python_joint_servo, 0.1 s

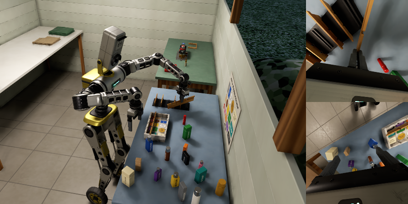R joints 137 54 -123 111 -64 88 -131, 389 -250 275, 0 0 -100, 0 100 0, 110. L joints 104 57 -117 83 -81 76 78, 492 373 115, 1 0 -100, 83 -56 0, 4. Torso joints 463. Base. Camera 924 -1293 1189, -32 78 -54, 91 41 5
right.servo_j([2.385, 0.950, -2.142, 1.942, -1.114, 1.534, -2.290])
right.gripper.move(0.110)
left.servo_j([1.812, 0.994, -2.041, 1.441, -1.408, 1.323, 1.368])
left.gripper.move(0.004)
torso.move(0.463)
base.move(0.000, 0.000, 0.000)

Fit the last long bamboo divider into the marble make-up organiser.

right.servo_j([2.385, 0.950, -2.142, 1.943, -1.114, 1.534, -2.290])
left.servo_j([1.820, 0.977, -2.005, 1.569, -1.425, 1.338, 1.158])
left.gripper.move(0.000)
